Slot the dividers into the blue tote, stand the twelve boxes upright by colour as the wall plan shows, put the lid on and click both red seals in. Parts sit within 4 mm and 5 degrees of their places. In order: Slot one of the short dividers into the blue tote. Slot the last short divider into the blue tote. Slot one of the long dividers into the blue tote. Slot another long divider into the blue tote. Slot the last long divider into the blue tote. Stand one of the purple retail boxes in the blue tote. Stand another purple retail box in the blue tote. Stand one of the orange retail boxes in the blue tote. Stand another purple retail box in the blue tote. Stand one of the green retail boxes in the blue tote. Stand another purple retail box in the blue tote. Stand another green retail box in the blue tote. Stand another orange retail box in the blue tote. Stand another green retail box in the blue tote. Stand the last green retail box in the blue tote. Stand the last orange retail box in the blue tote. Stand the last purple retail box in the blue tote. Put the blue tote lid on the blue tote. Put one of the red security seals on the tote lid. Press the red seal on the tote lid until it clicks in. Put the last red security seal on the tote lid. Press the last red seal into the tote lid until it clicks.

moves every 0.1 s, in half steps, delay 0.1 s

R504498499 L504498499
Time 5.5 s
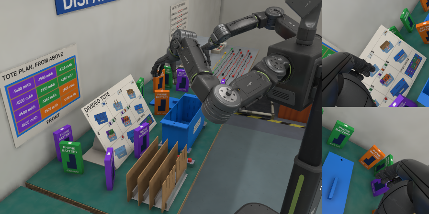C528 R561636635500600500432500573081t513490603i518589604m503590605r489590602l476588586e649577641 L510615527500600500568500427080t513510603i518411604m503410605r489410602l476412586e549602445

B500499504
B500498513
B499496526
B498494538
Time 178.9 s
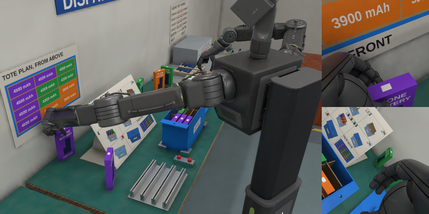C528 R561635606500600500400500507036t512515605i520564605m505564606r492534555l482532550e658582592 L397676519526587543585500448022t513481605i520445605m505448606r492467555l482467550e465613452

Lt500499500i500505500
Li500505500
Lt500492498i500502499m500504498l500500499
Lt501484496i499505498m500507497r500500498l500500498
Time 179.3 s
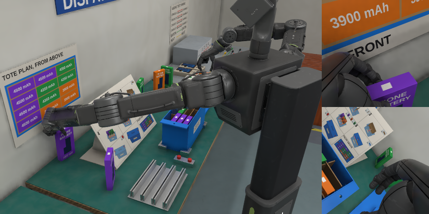C528 R561635606500600500400500507036t512515605i520564605m505564606r492534555l482532550e658582592 L397677519526586543585500448019t513480605i520449606m505447605r492467555l482467550e465613452

Lt501481495i499506498m499508497l501500498
Lt501486496i499506498m499506498r500500497l501500498
Li499507498m499507498l501499498
Lr500500498
Lr500500498l500500498
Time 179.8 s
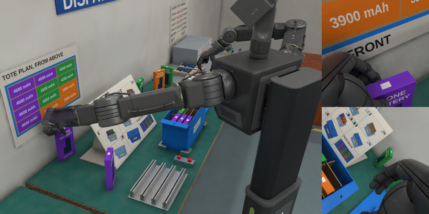C528 R561635606500600500400500507036t512515605i520564605m505564606r492534555l482532550e658582592 L397677519526586543585500448017t513478604i520448605m505448605r492467551l482466546e465613452

hold
L504496501r500500498l500500498
L507496503
Lr500499498l500499498
hold
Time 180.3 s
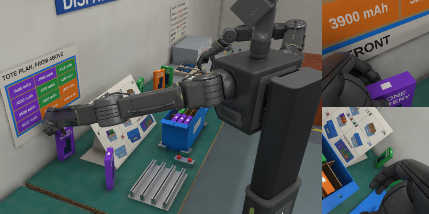C528 R561635606500600500400500507036t512515605i520564605m505564606r492534555l482532550e658582592 L398676519526587543585500448017t513478604i520448605m505448605r492466549l482466544e465612452

hold
Lr500499499l501501501
hold
hold
Ll501501501
hold
Ll501501501
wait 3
L502484500
L502466500
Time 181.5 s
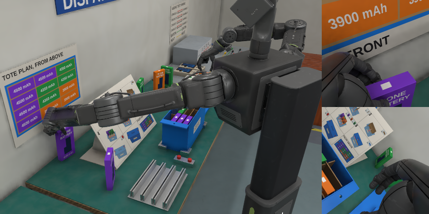C528 R561635606500600500400500507036t512515605i520564605m505564606r492534555l482532550e658582592 L398676519526587543585500448017t513478604i520448605m505448605r492465548l483468545e465612451

L502442500
L504424499
L513410509
L522402522
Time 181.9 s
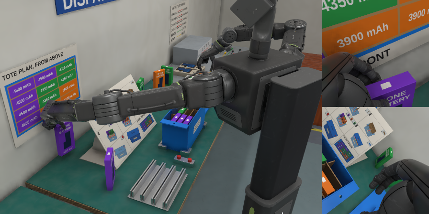C528 R561635606500600500400500507036t512515605i520564605m505564606r492534555l482532550e658582592 L398666520526587543585500448017t513478604i520448605m505448605r492465548l483468545e465607448

L539402544
Re496498501 L556404563500498500500e501450487
L567404576e500450498
L573404581e499450506
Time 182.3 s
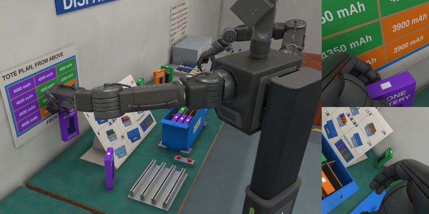C528 R561635606500600500400500507036t512515605i520564605m505564606r492534555l482532550e658582592 L405651528525587543586500449017t513478604i520448605m505448605r492465548l483468545e465599444

L573404583500498500500e497460515
L573406583500496500500e497460523
L571406582e497458531
L573406581501496498500
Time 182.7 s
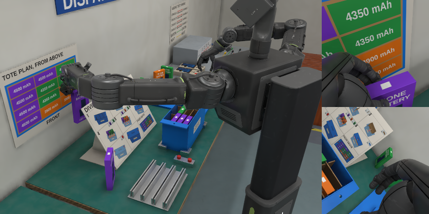C528 R561635606500600500400500507036t512515605i520564605m505564606r492534555l482532550e658582592 L417636542524587543587500450017t513478604i520448605m505448605r492465548l483468545e465592447

L573406581
L573406583
L573406583500498500500
L571406584
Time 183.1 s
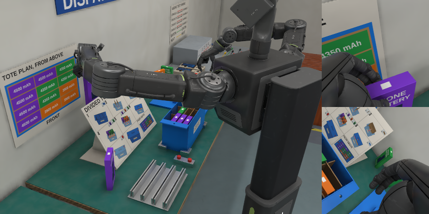C528 R561635606500600500400500507036t512515605i520564605m505564606r492534555l482532550e658582592 L428620556525587544587500451017t513478604i520448605m505448605r492465548l483468545e465585454

L573406583500496500500
L575408581e513444573
L584416577e518444568
L595428570502498500500e521446561
